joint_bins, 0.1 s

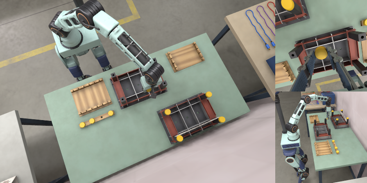R joints -42 42 -16 69 11 72 27, 535 327 1072, 0 -1 -100, -2 -100 1, 36. Torso joints 409. Base. Camera 723 160 2031, -20 10 -98, 38 92 2

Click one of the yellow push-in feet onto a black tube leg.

124 139 129 109 129 136 137 0 128 128 128 128
